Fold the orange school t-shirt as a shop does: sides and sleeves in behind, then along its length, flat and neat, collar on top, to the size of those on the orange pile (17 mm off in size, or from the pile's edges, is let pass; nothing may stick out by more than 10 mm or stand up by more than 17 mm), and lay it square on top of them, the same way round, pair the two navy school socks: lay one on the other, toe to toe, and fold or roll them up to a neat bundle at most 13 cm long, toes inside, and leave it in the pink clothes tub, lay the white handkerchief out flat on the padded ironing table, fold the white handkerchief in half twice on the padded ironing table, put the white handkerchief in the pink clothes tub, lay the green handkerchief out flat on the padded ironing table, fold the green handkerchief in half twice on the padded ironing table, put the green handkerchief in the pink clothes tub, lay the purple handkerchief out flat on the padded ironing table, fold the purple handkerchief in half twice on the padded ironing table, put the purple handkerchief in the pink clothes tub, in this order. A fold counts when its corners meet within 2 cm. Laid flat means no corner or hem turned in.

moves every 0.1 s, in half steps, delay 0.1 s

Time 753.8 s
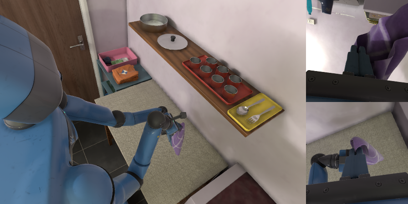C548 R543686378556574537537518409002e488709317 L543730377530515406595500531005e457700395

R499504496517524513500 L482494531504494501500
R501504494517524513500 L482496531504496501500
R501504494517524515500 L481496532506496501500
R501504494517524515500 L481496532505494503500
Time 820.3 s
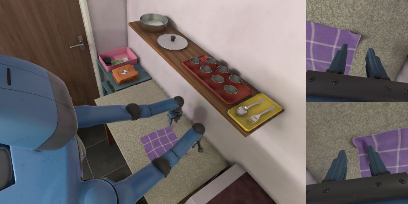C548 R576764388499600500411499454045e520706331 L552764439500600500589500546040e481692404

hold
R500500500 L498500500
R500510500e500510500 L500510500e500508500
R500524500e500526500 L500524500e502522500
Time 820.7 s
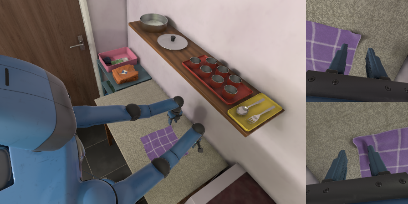C548 R576765388500600501411500454045e520707331 L552765439500600500589500546040e481693404

R500540500e500538500 L500538500e502532500
R500546500e500540500 L500546500e504532501
R500546500e500538500 L500546500e503528503
R498538500e500538500 L500538500e502532500
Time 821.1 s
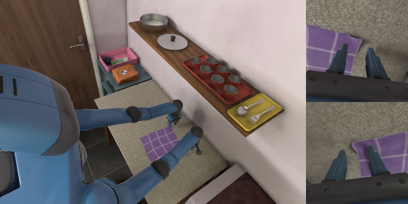C548 R576774388500600501411500454045e520713331 L552774439500600500589500546040e482699404

R498524500e500538500 L500524500e498544500
Re500524502 L500510500e496536499
hold
R500498500
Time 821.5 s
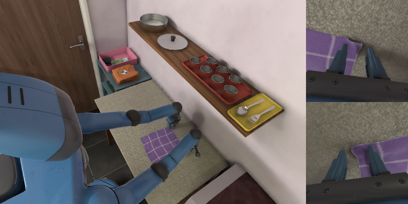C548 R576778388500600501411500454045e520721331 L552778439500600500589500546040e481707404

hold
hold
R500506500 L498506501
R500514500 L496512501
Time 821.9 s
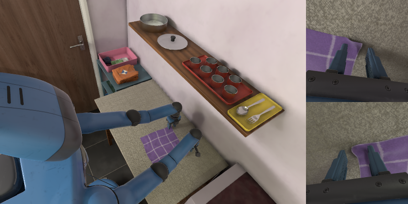C548 R576778388500600501411500454045e520720331 L552778439500600500589500546040e481706404

R500516500498500500500 L496514501
R500514500 L496514501
R500512500 L496514501
R499512498500500500495 L496514501500500500496
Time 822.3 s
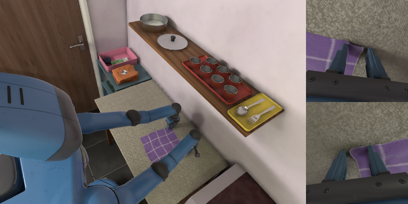C548 R576782388500600500411500454045e520720332 L551782440500600500589500546040e481707404

R497508497 L496508501
R496502499500500500490 L494502499500500500491
R494502499 L494502499
R495502497500500500488 L496502499500500500487
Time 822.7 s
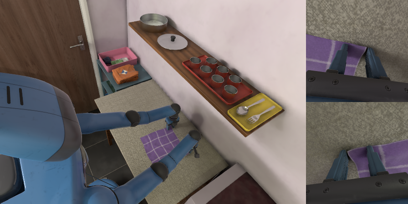C548 R575783388500600500411500454035e520720331 L550783440500600500589500546033e480708404

R495504497 L497502497
R497502497500500500495 L495504497500500500496
R495502497
R494504499500500500495 L497502497500500502495
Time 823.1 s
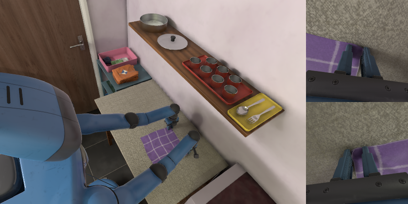C548 R574783387500600500411500454024e518723330 L549783439500600500589499546022e479713403

R494502499 L495502497
R495502497500500500495 L496504499500500500496
R495504497 L494502499
R495504497500500500496 L494502499500500500496
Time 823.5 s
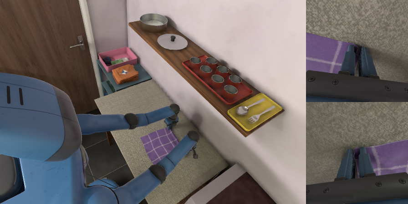C548 R573783387500600500411500454014e517724330 L548783439500600500589500546013e478715403

L496502499
R494502499500500500496 L497502497500500500497
R493502496 L495502497
R495504497500500500495 L494502499
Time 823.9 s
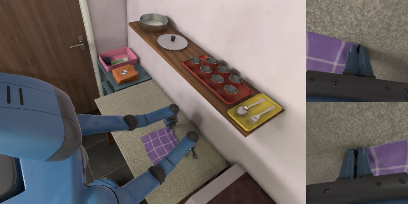C548 R572783386500600500411500454010e517726329 L547783438500600500589500546005e477717402

R495504497500500502495 L494502499500500500495
R495504497 L494502499
hold
hold
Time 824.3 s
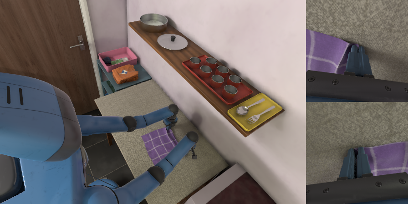C548 R572783386500600500411500454009e516727329 L547783438500600500589500546002e475719402

hold
R497492497500500498500 L498492500500500498500
R495482497501500494500 L497482497501500496500
R496476499501500494500 L497476497503500495500
R497474497501500494500 L496474499503500495500
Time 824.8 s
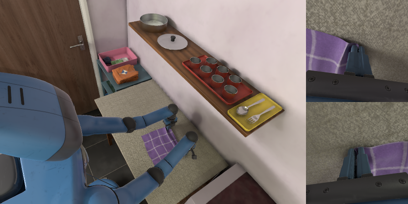C548 R571781386502600501411502454008e515729328 L546781438502600501589498546002e474722401

R497476497503500495500 L496476499503500495500
R497478497503500497500 L497478497
R499486498 L497488497500500498500
R498496500500500498500 L500494500
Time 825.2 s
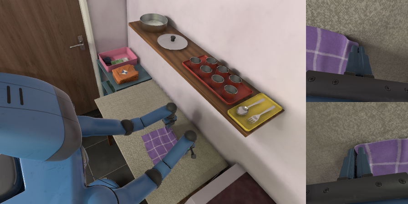C548 R570776385506600503411506454008e513732326 L545776437505600503589494546002e471726399

R500500500
hold
hold
hold
R491486496501500496500 L491486496503498495500
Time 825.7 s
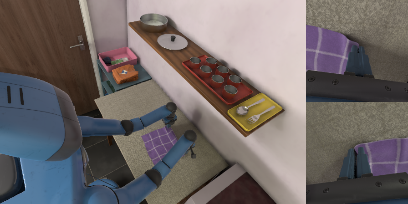C548 R570775385506600503412507454008e513732326 L545775437506600503589493546002e471726399

R484474492504500491500 L484474492506498491500
R482470489505500489500 L478470488505500489500
R480468489505500489500 L478470488505500489500
R482470491505500489500 L480472491506500491500
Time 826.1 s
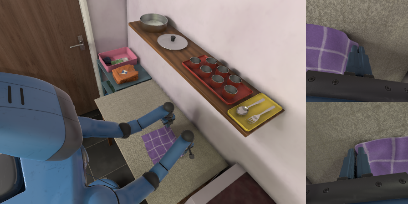C548 R568771384512599506412513454008e509736324 L543770436512599506588486546002e467733397

R482472489504500491500 L482472491506500491500
R479478486507500489500 L476478488505500489500
R471482482507500487500 L469484484505500487500
R468484481505500487500 L464484480507500487500
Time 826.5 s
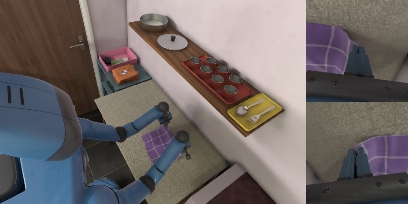C548 R563765381520597511414523455008e504742320 L538765433520597511586477545002e461740394

R467484483505500487500 L464484480507500487500
R469486484505500487500 L467486483507500487500
R469488482507500487500 L467488483507500487500
R469494482507500487500 L466496481507500487500
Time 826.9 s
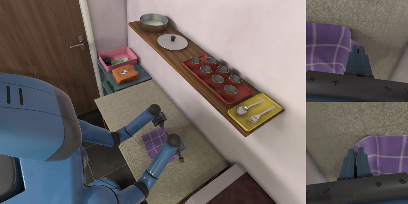C548 R556761377530594516417534456008e496748315 L530761429530594516583466544002e451748389

R468502481508500485500 L466504481508500485500
R466508481506500485500 L463506482508500485500
R466508481506500485500 L463506482508500485500
R466506481508500485500 L464508480508500485500
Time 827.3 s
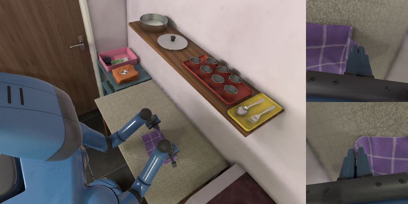C548 R549761373540589521421545459008e487755308 L522761425540589521579454541002e440755383

R468508481508500485500 L464510480507500487500
R471514484507500487500 L467514483505500487500
R475518485505500489500 L472518487505500489500
R477522486505500489500 L474520487507500489500
